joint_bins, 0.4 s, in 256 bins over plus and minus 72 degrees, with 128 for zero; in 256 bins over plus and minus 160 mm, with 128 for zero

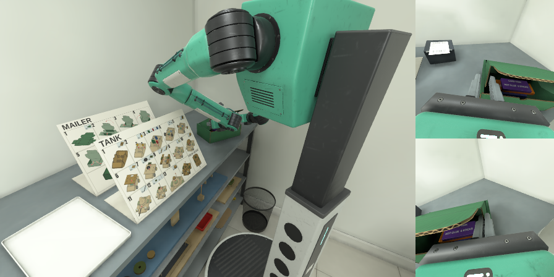R joints 64 49 -123 115 -29 -78 126, 543 -261 114, 94 -5 -35, -6 -100 -3, 2. L joints 72 4 -129 105 -1 -97 126, 520 -33 131, 93 -4 -38, -5 -100 -2, 22. Torso joints 836. Base. Camera -300 574 547, 73 -52 -45, -57 -82 3

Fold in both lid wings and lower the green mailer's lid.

128 128 128 128 128 128 128 0 147 148 129 153 151 149 74 95 129 128 128 128
